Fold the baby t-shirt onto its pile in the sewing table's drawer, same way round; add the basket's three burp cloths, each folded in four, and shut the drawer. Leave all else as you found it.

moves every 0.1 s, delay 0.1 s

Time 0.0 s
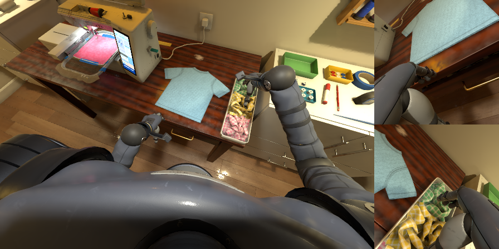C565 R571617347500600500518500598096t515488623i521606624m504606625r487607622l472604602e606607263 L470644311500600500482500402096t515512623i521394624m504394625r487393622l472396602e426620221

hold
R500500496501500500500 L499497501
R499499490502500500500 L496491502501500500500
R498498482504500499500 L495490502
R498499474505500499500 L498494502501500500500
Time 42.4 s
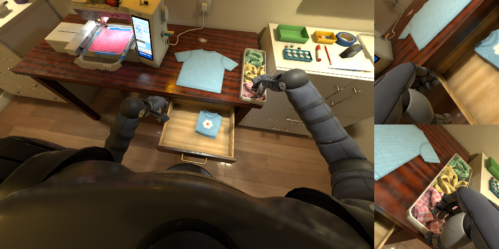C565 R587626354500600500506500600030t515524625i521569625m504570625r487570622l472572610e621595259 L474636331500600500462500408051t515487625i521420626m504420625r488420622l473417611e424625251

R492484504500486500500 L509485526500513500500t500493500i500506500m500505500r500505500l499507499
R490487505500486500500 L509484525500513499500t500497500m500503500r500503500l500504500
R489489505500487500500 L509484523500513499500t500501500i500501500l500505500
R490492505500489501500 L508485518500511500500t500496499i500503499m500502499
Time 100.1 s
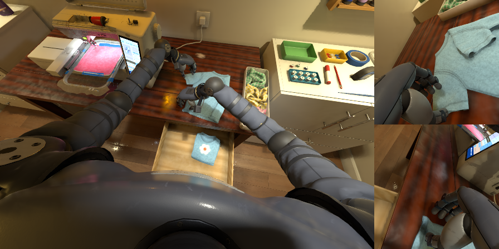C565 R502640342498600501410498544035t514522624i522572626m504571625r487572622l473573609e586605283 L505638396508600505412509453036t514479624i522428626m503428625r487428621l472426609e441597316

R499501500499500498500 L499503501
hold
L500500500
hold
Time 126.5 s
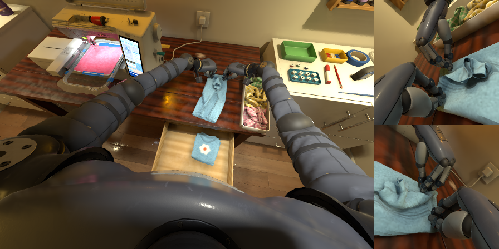C565 R561643394478596520430471565000t516551622i523555626m505548625r487547621l473549609e589593293 L538643398525594523411532467000t515455623i523451625m508451625r487453622l472451609e454588322

L489501504e493498501
L489500504e494500500
L491501503e496501499
L493501503e497499499
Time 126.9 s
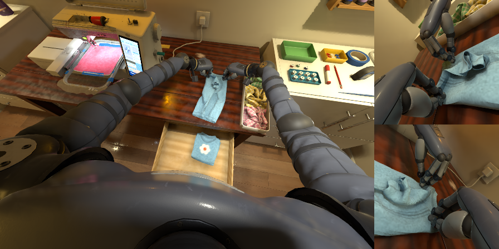C565 R561644394478596520430471565000t516551622i523555626m505548625r487547621l473549609e589593293 L533643399525594523411532467000t515455623i523451625m508451625r487453622l472451609e451588322

L494501502
L496500501
hold
hold
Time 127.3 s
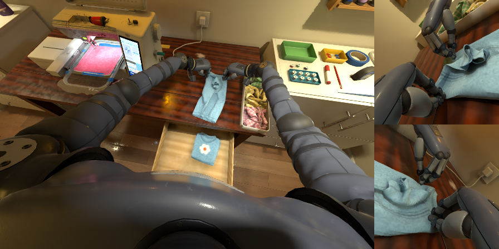C565 R561644394478596520430471565000t516551622i523555626m505548625r487547621l473549609e589593293 L531644400525594523411532467000t515454623i523451625m508451625r487453622l472451609e450588322

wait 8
R500496499
R501491498499500499500
R501486496498500498500
R500482494498500498500m500491495
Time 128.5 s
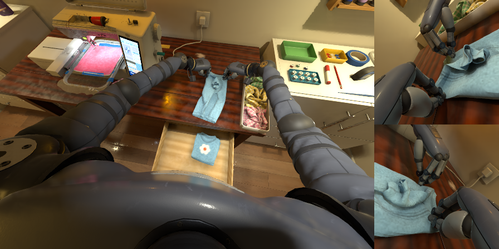C565 R561642393479596519430472565000t516551622i523555626m505548625r487547621l473549609e590593292 L531644400525594523411532467000t515454623i523451625m508451625r487453622l472451609e450588322

R499479490498499498500
R497477486498497498500
R494478482498496498500t504526484i496481491m500493495r500502500l500501500
R492481479498496498500t504525485m500493496r500504500l500504500e517499490
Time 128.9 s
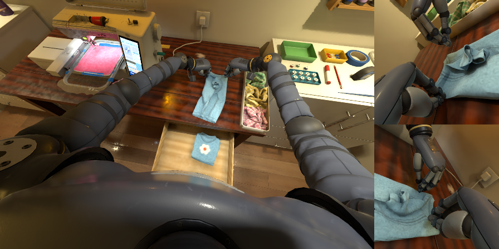C565 R560633389482597516428476565000t516551622i523555626m505548625r487547621l473549609e596593289 L531644400525594523411532467000t515454623i523451625m508451625r487453622l472451609e450588322

R490484477498495498500t503523487i496483492m500494496e516499490
R487488477498495499500t502510494i496492497m500497499
R481494482t500498500i497501500m500501500
R475500488499499500500t499488506i497505502m500503502
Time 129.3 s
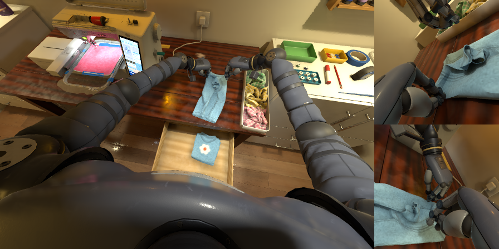C565 R556626379484598513423480560000t515564616i524545622m504545622r487551621l473553609e603593285 L531643400525594523411532467000t515454623i523451625m508451625r487453622l472451609e450588322

R471503492t499484508i499506501m500504502
R470504496500499500500t499484508i500505501m500505503
R472506499t499484508i501504500
R474510502t498483508i501504500m499505502
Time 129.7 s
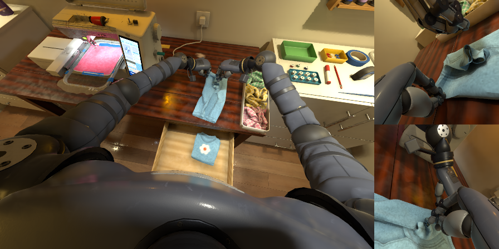C565 R544626375484598512422480559000t515562617i522549623m504545622r487551621l473553609e600596284 L531643400525594523411532467000t515454623i523451625m508451625r487453622l472451609e450588322

R481517507
R489523510t497482507i501505500
R499525510t497481507i502505501m499505502 L500500501
R509523507
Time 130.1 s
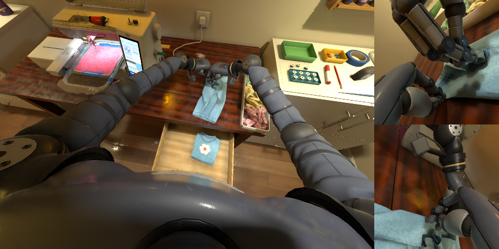C565 R536634377484598512422480559000t514562618i523550622m504546622r487551621l473553609e593598287 L531643400525594523411532467000t515454623i523451625m508451625r487453622l472451609e450588322

R519515503t498490504i501500501m500501501r500496500l500496500
R527506498t500504497i499493498m500497499
R530501496t503516488i496486494m501494497
R529500495t503517488m501494497
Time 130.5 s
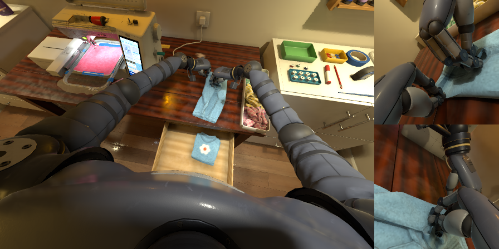C565 R543641379484598512422480559000t514561619i524549622m503545622r487548621l472550609e594599286 L531644400525594523411532467000t515454623i523451625m508451625r487453622l472451609e451588322

R529501494i499489495
R529501493t506515490i501488495m501498500
R526497489t507516490
R522492486
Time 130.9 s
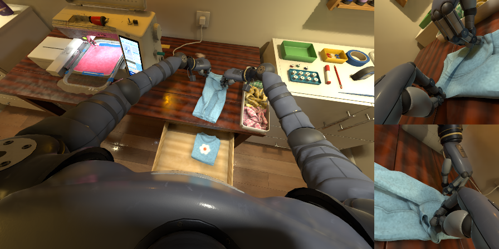C565 R556641376484598512422480559000t511561617i518547621m505540619r487547621l473549609e600598282 L531643400525594523411532467000t515454623i523451625m508451625r487453622l472451609e451588322

R517486483
R512483480499502500500t507517489i501488495m500499500e522495482
R509482478498507499500
R507484476498511498500
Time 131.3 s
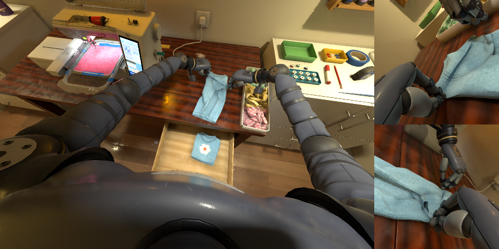C565 R564635369484598512423480560000t512561617i519547622m505541620r487547621l473549609e609597274 L531644400525594523411532467000t515454623i523451625m508451625r487453622l472451609e451588322

R505485475498512498500t506508495i501492496m500503502r500504500l500504500
R505485475497513498500t504500500i502496498m499506503
R503486474497513498500t503493504i502501499m499507503
R502487475497512498500t500484508i501505500m498508503
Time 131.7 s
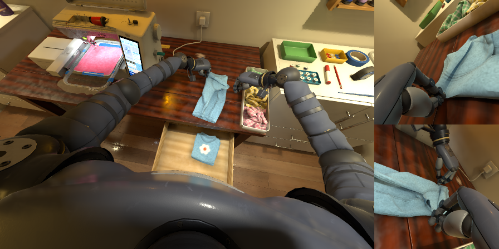C565 R567629358490599511434485574000t514562617i522547622m504542621r487550621l473552609e618596264 L531644400525594523411532467000t515454623i523451625m508451625r487453622l472451609e451588322

R500489478498510499500t499484508i501505500
R499492481498509499500i501505501m498507503
R499494485498506499500t499484506i501504502m499507503
R499496490499504499500t498484505
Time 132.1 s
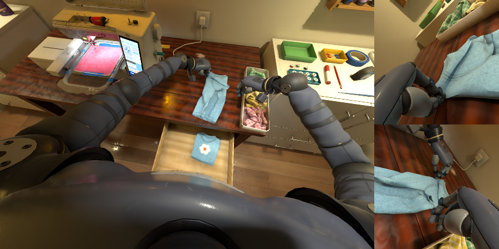C565 R568624348494599510447489584000t514561619i523550621m503545621r487551621l473553609e623595256 L531644400525594523411532467000t515454623i523451625m508451625r487453622l472451609e451588322

R499498495i501503502
Ri502503502
R500500500t497485505
hold
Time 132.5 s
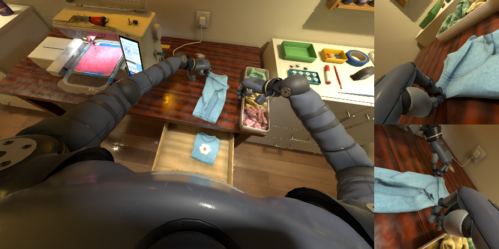C565 R568623345495599509450490586000t514560619i524550623m504545621r487551621l473553609e623595254 L531644400525594523411532467000t515454623i523451625m508451625r487453622l472451609e451588322

Rt496486505
Rt496486505i502503502
hold
hold
Rt495487504
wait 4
R496500499499498500500t495485505i502504501m499507503r500502501l499502501 L500495499
R492501497499496500500t494472507i503513503m497518505r499514502l498512502 L499490499
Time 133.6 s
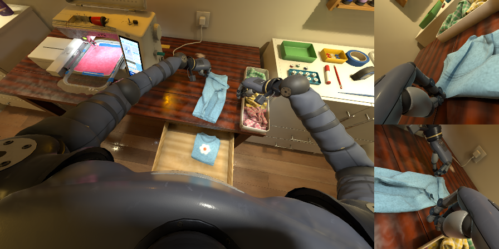C565 R568623345495599509450490586000t515557619i525551624m504545621r487551621l473553609e623595254 L531644400525594523411532467000t515454623i523451625m508451625r487453622l472451609e451588322

R487502496499494499500t494461507i502528503m498533505r499525501l498524502 L497485499
R483502495499491499500t495460504i501528501m499534503r500526500l500525500 L495482498
R477503495499488499500t500473499i499520499m501518499r501517499l501518499 L492480495499498500500
R473505496499487499500i499510498m502511499r501511499l502511498 L487478491498496500500t503476487i497517492m497506496r500498500
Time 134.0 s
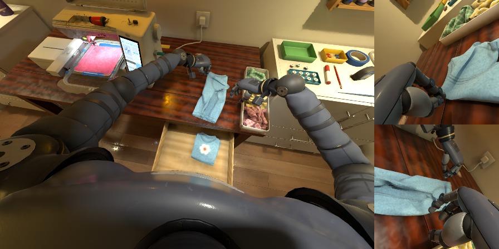C565 R562623344495600507442492581038t510522626i528576627m502575626r486574623l470575611e622595257 L530638400525594523411532467000t515454623i523451625m508451625r487453622l472451609e446586323

R470506496499487499500t502494499i498504499m501505500 L480479485497495501500t502482490i498511494m496504497r500496500l501496500
R470506497499488499500t502498500i497501500l501503499 L474482479496495501500t501487493i499509496m497502498r500497500
R473505498499489499500t502500500i496500500 L472484476496494501500t501495497i500506498m499500500l500497500
R476505498499489499500t502500500 L471487475496494501500t500504501i498500501m500498501e460490491
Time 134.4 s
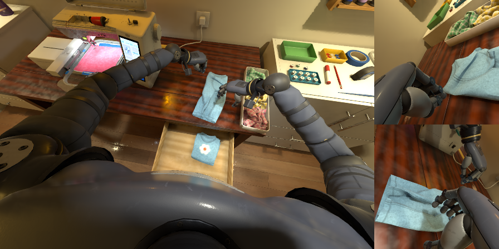C565 R550626342496600504427494568062t512508624i526585625m503585625r487585622l472586609e617597263 L522629393522595521413529460000t514452621i524450625m503451625r487450622l473448609e430582323

R479506498499490499500i498499500m501500500 L471490474496495501500t500505501i499500500
R481505499499490499500t501500500 L471491473496496501500
R483506499499490500500i499500500 L471494472496495501500
R486507500500491500500t501501500i499500500 L472496472496494501500
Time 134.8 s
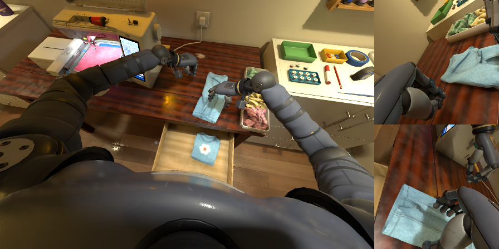C565 R540629341497600502417496555061t513508624i523585626m504585625r487585622l473587609e612599269 L509624381519596518417526451000t513458622i523451625m503449626r487449622l472447609e413579317

R488508499500493499500i499500500 L472498471498494500500m500501500
R490508499500496499500t501501500 L473500470499494498500
R491508499500497500500 L473500469500494498500
R492509500500497500500 L473500468500494498500m501501499
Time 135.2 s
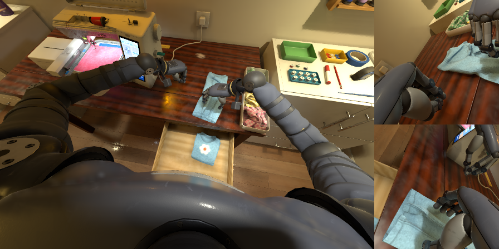C565 R534632341498600502411497546061t514509624i521585625m504585625r487585622l473587609e608600272 L496623368518597517422525443000t513459622i523451625m503449626r487449622l472447609e399578307

R493510500500498500500 L474500468500494498500
R494510500500498500500 L476500469500494498500i500499500
R496509500500498500500 L480501472500495498500
R498507500500498500500 L483501477500496498500t501499500
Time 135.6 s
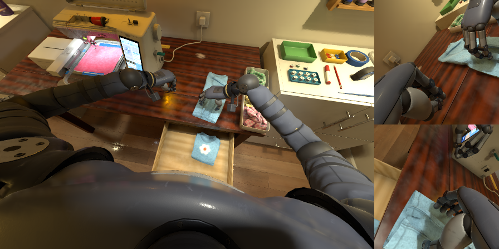C565 R531636341498600501410498543060t515509624i521585625m504585625r487585622l473587609e606601273 L485622354520596520429528436000t513459622i522451625m504450625r487449622l472447609e386577294

R499505500 L487500483500497499500
R500504500 L492500488m500501500
R500502500 L497500493499499500500
L499501498
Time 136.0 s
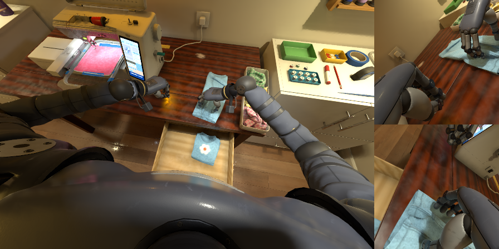C565 R530639341498600501409498541060t515509624i521585625m504585625r487585622l473587609e605602273 L479623346521595521432530432000t513459623i522452625m504450625r487449622l472447609e380573286

Lt501498499m500501499
L500500500
hold
hold
R500503500
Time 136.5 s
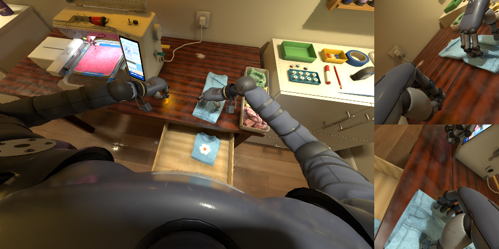C565 R530639341498600501409498541060t515509624i521585625m504585625r487585622l473587609e605602273 L479623346520596521433529432000t513459622i522452625m504450625r487449622l472447609e380573285

R500506500
R500507500 Li500497501
R500506500500499500500 Lt501499500
R500507499
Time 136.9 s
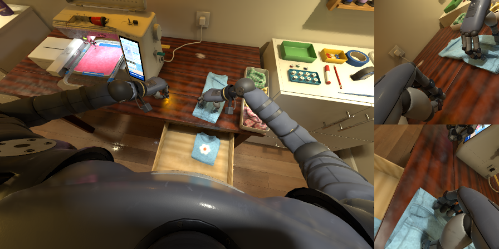C565 R530641341498600501409498541060t515509624i521585625m504585625r487585622l473587609e604603272 L479623346520596521433529432000t513459622i522451625m504450625r487449622l472447609e380573285

R500507499
hold
Li500499500
Lt501498500
Rt501500500
hold
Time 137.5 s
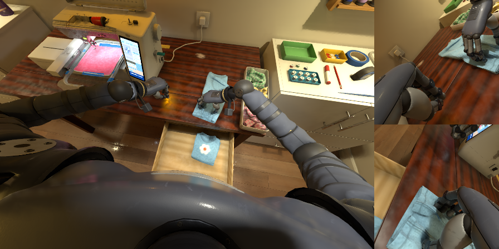C565 R530644340498600501409498540060t515509624i521585625m504585625r487585622l473587609e604603272 L479623346520596521433529432000t513459623i522452625m504450625r487449622l472447609e380573285

R501500498
R501500496500499500500
R500500493500497500500
R500500491500496500500
R501501489500495500500 Lt501499499
